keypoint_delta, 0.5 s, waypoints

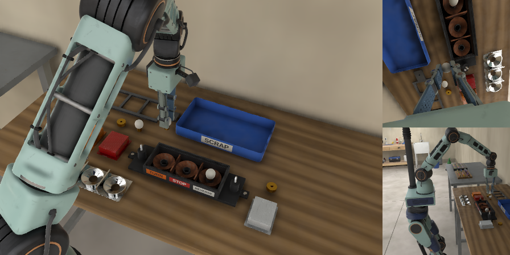R -40 670 756, -1 100 0, -38 0 -92, 23. Base. Camera 1660, 3 68 73, 100 -4 0

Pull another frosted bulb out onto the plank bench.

R464560555491500480509500523 B500500500
